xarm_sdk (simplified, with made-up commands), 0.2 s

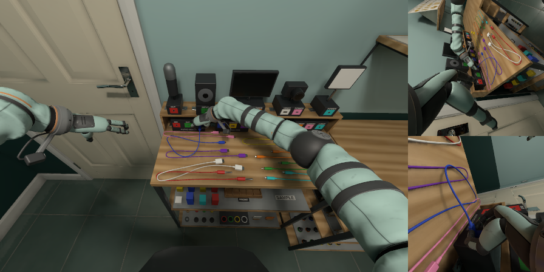R 639 23 860, 43 8 -90, -8 100 5, 2, tips 19 28 91, 15 49 92, 5 38 52. L 443 288 1025, 40 17 -90, -37 93 0, 81, tips 13 10 103, 18 -89 104, 3 -90 105. Base. Head 0 41. Camera 141 2 1364, 66 0 -75, 0 -100 0
right.set_servo_cartesian([638.6, 22.6, 860.0, 176.9, 25.9, -176.8])
right.set_gripper_position(25)
right.move_thumb(18.8, 28.0, 91.1)
right.move_index(15.3, 48.6, 91.8)
right.move_middle(5.4, 37.5, 52.5)
left.set_servo_cartesian([442.6, 288.2, 1025.1, 179.8, 25.9, -158.3])
left.set_gripper_position(850)
left.move_thumb(12.7, 10.4, 103.3)
left.move_index(17.8, -89.1, 104.3)
left.move_middle(3.5, -89.5, 105.2)
base.move(0.0, 0.0, 0.0)
head.move(0.0, 41.3)

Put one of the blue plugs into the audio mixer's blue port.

right.set_servo_cartesian([637.4, 22.5, 857.7, 176.7, 25.7, -177.0])
right.set_gripper_position(0)
right.move_thumb(18.8, 49.0, 77.1)
right.move_index(20.3, 28.6, 77.8)
right.move_middle(5.4, 37.1, 53.2)
left.set_servo_cartesian([443.5, 287.8, 1024.9, 179.7, 25.9, -158.4])
base.move(0.3, 0.0, 0.0)
